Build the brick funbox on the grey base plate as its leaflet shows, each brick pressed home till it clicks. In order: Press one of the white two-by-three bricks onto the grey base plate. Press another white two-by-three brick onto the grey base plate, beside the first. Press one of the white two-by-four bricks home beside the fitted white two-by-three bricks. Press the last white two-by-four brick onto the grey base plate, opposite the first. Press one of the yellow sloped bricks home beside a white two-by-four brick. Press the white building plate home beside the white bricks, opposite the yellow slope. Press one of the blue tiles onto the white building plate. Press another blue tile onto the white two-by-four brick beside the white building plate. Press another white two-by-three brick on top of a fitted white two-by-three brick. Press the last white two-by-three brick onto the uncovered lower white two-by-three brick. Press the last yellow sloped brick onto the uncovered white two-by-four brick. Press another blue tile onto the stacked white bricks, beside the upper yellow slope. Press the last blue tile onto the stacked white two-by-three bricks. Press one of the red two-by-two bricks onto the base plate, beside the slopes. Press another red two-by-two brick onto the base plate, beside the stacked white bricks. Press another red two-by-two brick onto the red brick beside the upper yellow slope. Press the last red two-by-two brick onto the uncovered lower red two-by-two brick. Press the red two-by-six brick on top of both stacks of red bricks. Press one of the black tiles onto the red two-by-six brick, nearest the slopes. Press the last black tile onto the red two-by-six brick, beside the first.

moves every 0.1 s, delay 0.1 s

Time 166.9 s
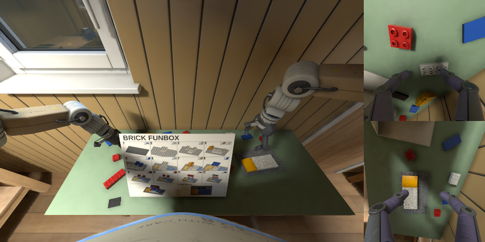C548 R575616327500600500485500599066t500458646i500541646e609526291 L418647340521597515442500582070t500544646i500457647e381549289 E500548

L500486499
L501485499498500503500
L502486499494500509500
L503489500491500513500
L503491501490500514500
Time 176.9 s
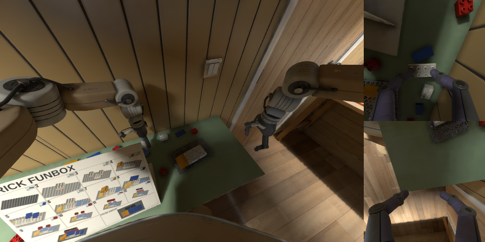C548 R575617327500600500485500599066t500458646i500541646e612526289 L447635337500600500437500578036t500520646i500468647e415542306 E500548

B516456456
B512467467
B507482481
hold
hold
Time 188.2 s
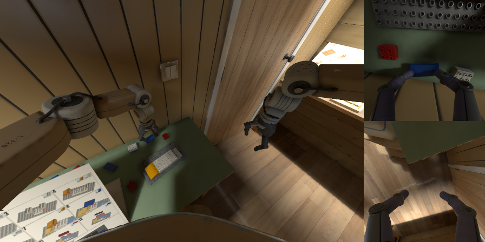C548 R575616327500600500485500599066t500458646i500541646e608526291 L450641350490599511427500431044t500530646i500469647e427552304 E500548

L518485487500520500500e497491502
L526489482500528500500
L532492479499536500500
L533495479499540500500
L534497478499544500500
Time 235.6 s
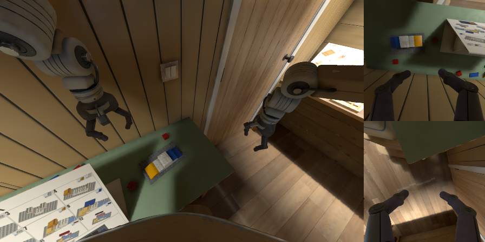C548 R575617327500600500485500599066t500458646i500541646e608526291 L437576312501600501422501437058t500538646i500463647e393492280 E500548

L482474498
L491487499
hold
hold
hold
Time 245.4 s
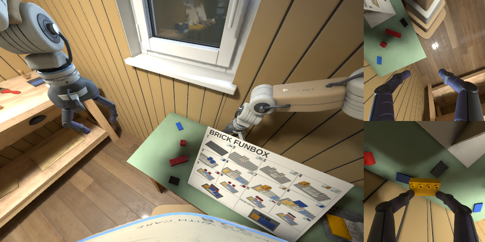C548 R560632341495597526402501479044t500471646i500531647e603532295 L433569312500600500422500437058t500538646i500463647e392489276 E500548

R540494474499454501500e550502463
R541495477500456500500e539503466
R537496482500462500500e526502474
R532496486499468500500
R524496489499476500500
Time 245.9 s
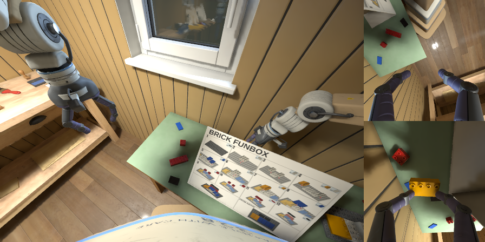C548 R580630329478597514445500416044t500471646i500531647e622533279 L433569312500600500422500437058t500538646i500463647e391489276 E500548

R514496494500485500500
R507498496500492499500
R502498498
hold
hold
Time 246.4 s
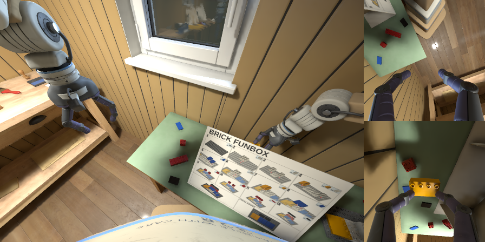C548 R586629326476597509463500407044t500471646i500531647e624532277 L433569312500600500422500437058t500538646i500463647e391489276 E500548

hold
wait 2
R498499500
R497499500
hold
R499498499
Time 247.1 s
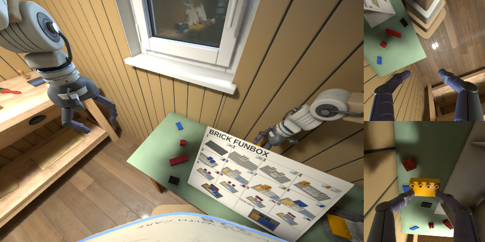C548 R585629327476597509463500407044t500471646i500531647e623532278 L433569312500600500422500437058t500538646i500463647e391489276 E500548

hold
B500500498
B501497489
B501492475
B501487461
B502483449
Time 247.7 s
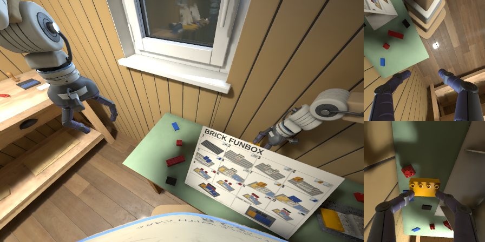C548 R586629327477597509463500407044t500471646i500531647e624532278 L433569312501600500422500437058t500538646i500463647e393489276 E500548

B502480440
B502477431
B502476427
B502477429
B502477431
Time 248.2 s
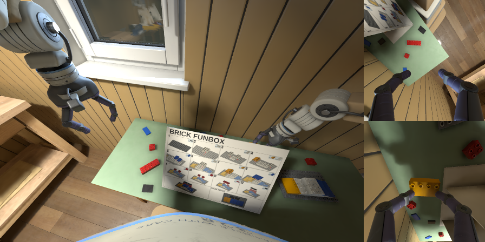C548 R585629327476597509463500407044t500471646i500531647e623532277 L433569312500600500422500437058t500538646i500463647e391489276 E500548

B502479437
B501483447
B501487459
B501491474
B501496488
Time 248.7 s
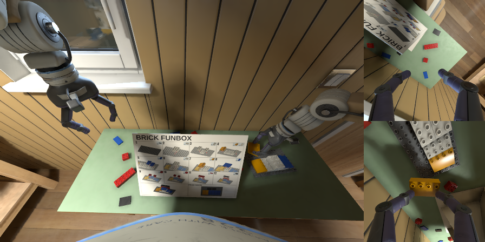C548 R585629327476597509463500407044t500471646i500531647e623532278 L432569312500600500422500437058t500538646i500463647e390489276 E500548

hold
hold
hold
hold
hold
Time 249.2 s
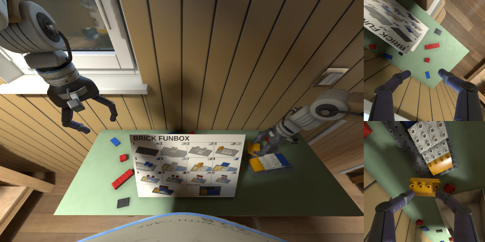C548 R585629327476597509463500407044t500471646i500531647e623532278 L433569312500600500422500437058t500538646i500463647e392489276 E500548

hold
hold
R505498493500492500500e503504497
R512499486500483500500e506505493
R522502477500475500500e509504489
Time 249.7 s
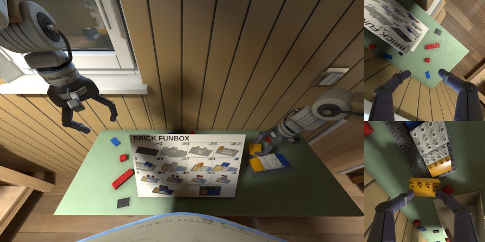C548 R588629324475597506474500403044t500471646i500531647e625533276 L433569312500600500422500437058t500538646i500463647e392489276 E500548

R527504472500470500500e508506487
R522506477500473500500e504505493
R513508485500479500500e500504501
R506504493500488500500e498503503
hold
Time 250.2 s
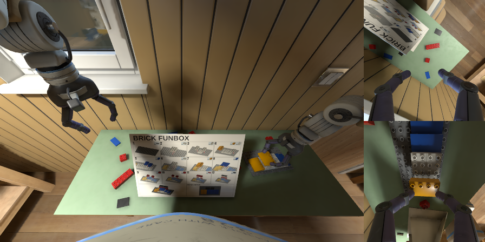C548 R598632314474596496516500401044t500471646i500531647e628535272 L432569312500600500422500437058t500538646i500463647e391489276 E500548

hold
hold
R499499499
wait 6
R500498498
hold
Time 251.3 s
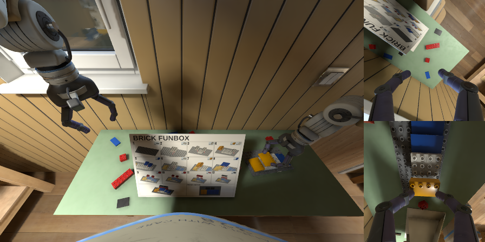C548 R598632314474597496516500401044t500471646i500531647e628535271 L433569312500600500422500437058t500538646i500463647e391489276 E500548

hold
hold
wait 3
R498497499501499494500
R497497498502499490500
R497497498501499493500
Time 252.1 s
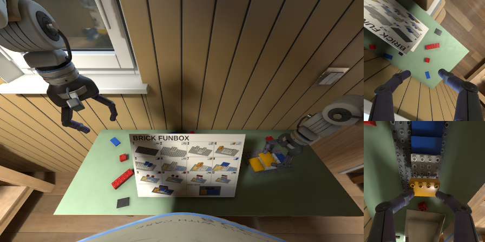C548 R598632314481598497517500401044t500471646i500531647e627535272 L433569312500600500422500437058t500538646i500463647e391489276 E500548

R498498499
hold
hold
hold
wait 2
R498508499
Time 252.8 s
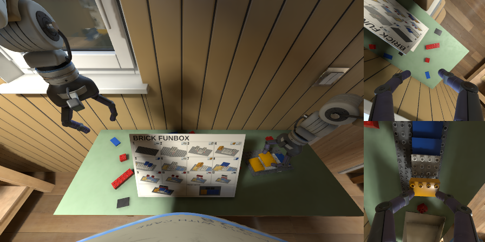C548 R598632314484599497518500402044t500471646i500531647e627534273 L433569312500600500422500437058t500538646i500463647e392489276 E500548

R497516498
R499514498
R501508499
R501505499
R500503499
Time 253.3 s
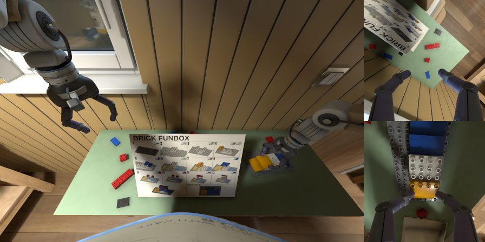C548 R598639314483599497518500402044t500471646i500531647e626538275 L433569312500600500422500437058t500538646i500463647e391489276 E500548

R499501499
hold
hold
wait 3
R499503499
R499507499
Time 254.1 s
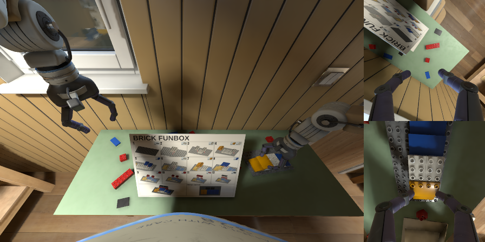C548 R598640314484599497517500402044t500471646i500532646e626538275 L433569312500600500422500437058t500538646i500463647e392489276 E500548

R499509499
R499512498
R499514498502501500500
R500514497
R500514498499499500500
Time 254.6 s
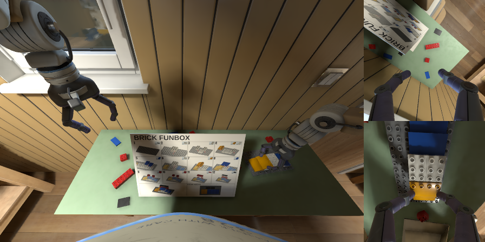C548 R598641315484599499516501401045t500472645i500533645e626539276 L433569313500600500422500437058t500538646i500463647e392489277 E500548

R500511498496499500500
R500505498
R501499497501500500500
R501498497
hold
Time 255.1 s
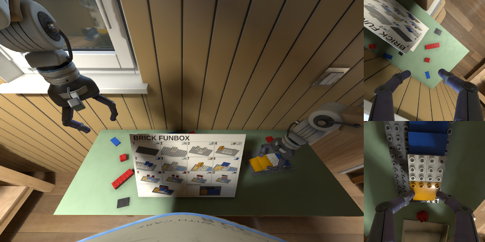C548 R597640314484599497517499401044t500471646i500532646e625539275 L433569312500600500422500437058t500538646i500463647e392489276 E500548

R500498498
hold
L498500499t500506500i500494500
Rt500504498i500492498 L495507503500503500500
R499498499t500495500i500502500 L490516508501507500500i500494500
R499497499t500489500i500509500 L483528515502513501500
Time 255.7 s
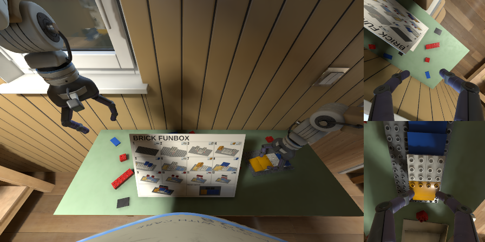C548 R598640314484599497517499401044t500470646i500531646e625539275 L431571313500600500420500440067t500543646i500459647e391491277 E500548

R499496499t500487500i500511500 L477539521502519501500
R499493499t500491500i500509500 L474544524502523501500
R499490499i500504500 L472547525503527501500
R499487499 L472546525505530501500e487536515
R499483498 L472546525505532500500e484543513
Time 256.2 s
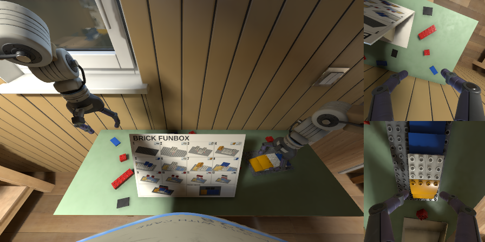C548 R598638314484599497517500401066t500458646i500541646e626537274 L419593326499600503403500477070t500544646i500457647e386505285 E500548

R495473496500500499500 L472547525505533500500e484547510
R491461493 L472546524505532500500e490540508
R485450489500500498500 L473547524505531499500e495537507
R480441485500500496500 L473548525505530499500e501539509
R478439483500500495500e496470499 L475547523504525499500e505538509
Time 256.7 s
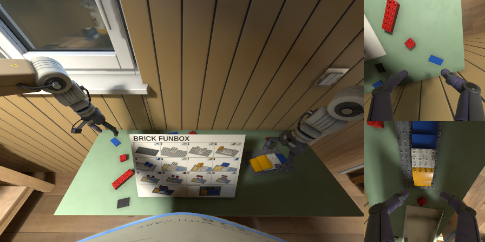C548 R593618310487599498517500401067t500458646i500541646e629528269 L405620340505600508407501536070t500544646i500457647e381528290 E500548

R477439483500499495500e490459501 L479545520504521499500e511536511
R477440482500499495500e484450500 L485536513504516500500e510529508
R477439481499500495500e479445497 L492525507503510500500e508524505
R477441481499500495500e477449494 L497512502502504500500
R478444482499500496500e475452490
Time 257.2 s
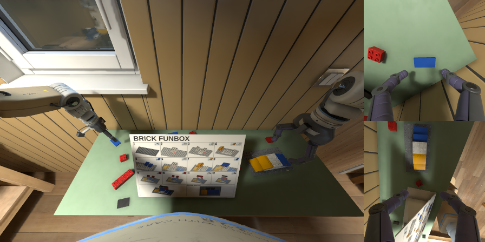C548 R581586302496600501517501402067t500458646i500541646e622503265 L396640348509599510422501562070t500544646i500457647e385541293 E500548

R483456486499500497500e479463490 L501499499501500500500
R489469490
R494484495
R498494498499500500500
hold
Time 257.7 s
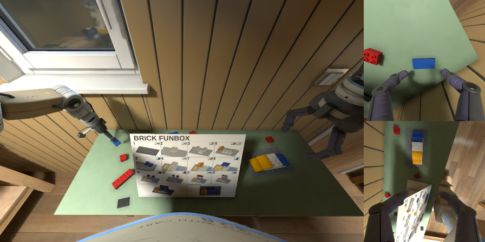C548 R575569297500600501517501402067t500458646i500541646e616492261 L397640349509599511422500562070t500544646i500457647e385541293 E500548

L500498499
hold
hold
R501499498
R501500498 L501498499
hold
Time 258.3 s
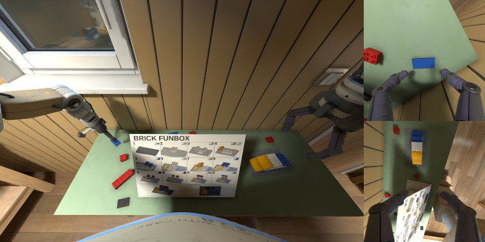C548 R575569297500600500517500401067t500458646i500541646e616492261 L396640349509599511422500562070t500544646i500457647e385541293 E500548

hold
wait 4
L501506498t500495500i500505500
L501514498
L501516499t500495500i500505500
L501516498t500495500i500505500
